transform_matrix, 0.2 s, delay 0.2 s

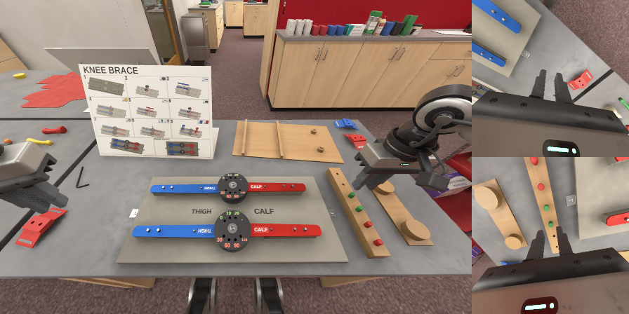R 339 -323 92, 0 0 -100, 0 100 0, 24. L 259 350 151, 0 0 -100, -39 92 0, 18. Base. Head 0 47. Camera 120 0 427, 68 0 -73, 0 -100 0
right matrix: -1.000 0.003 -0.001 0.339 0.003 1.000 -0.002 -0.323 0.001 -0.002 -1.000 0.092; gripper: 0.024
left matrix: -0.920 -0.391 0.003 0.259 -0.391 0.920 -0.003 0.350 -0.002 -0.004 -1.000 0.151; gripper: 0.018
base: 0.000 0.000 0.000
head: 0.000 0.820

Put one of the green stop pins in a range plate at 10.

right matrix: -1.000 -0.006 -0.001 0.340 -0.006 1.000 -0.002 -0.322 0.001 -0.002 -1.000 0.062
